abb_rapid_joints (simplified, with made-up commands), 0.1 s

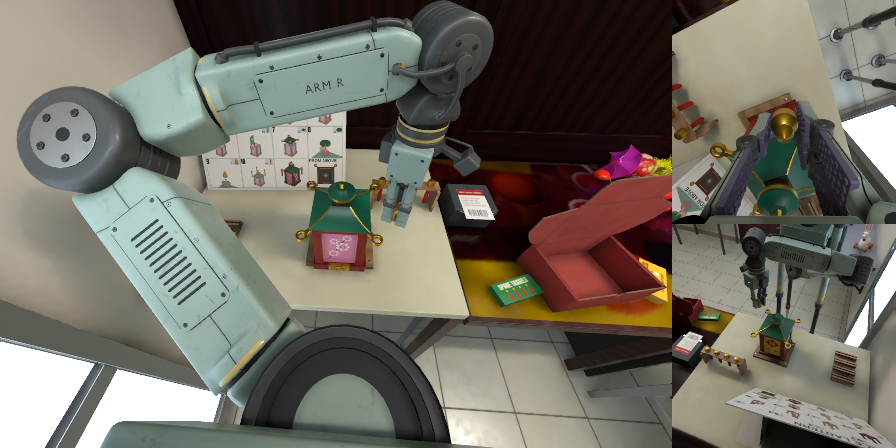R joints -56 113 62 125 -125 -97 -145, 539 -87 219, 0 0 -100, -93 37 0, 25. Torso joints 603. Base. Camera 232 5 547, 63 4 -78, 7 -100 0
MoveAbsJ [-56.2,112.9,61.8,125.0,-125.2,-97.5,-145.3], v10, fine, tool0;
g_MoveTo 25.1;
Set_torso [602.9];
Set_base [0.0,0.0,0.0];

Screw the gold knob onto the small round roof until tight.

MoveAbsJ [-60.7,114.6,60.1,120.8,-126.9,-100.5,-148.3], v300, fine, tool0;
g_MoveTo 9.7;
Set_base [-0.1,0.1,0.0];
